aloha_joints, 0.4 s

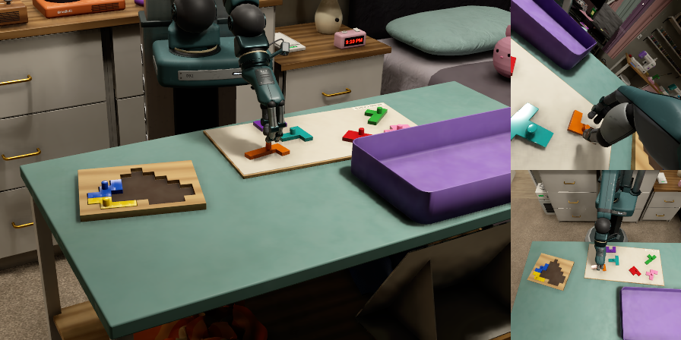R joints -7 21 111 11 0, 611 84 53, 0 0 -100, 99 12 0, 20, tips 15 29 125, 24 64 126, 7 64 126. Torso joints 485. Camera 2045 -248 712, -87 18 -45, 20 98 1
[-0.124, 0.365, 1.945, 0.184, 0.000, 0.21, 0.015, 0.029, 0.125, 0.024, 0.064, 0.126, 0.007, 0.064, 0.126, 0.485]

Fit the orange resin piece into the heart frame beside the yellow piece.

[-0.120, 0.398, 1.957, 0.138, -0.004, 0.10, 0.015, 0.036, 0.125, 0.024, 0.058, 0.126, 0.007, 0.059, 0.126, 0.485]
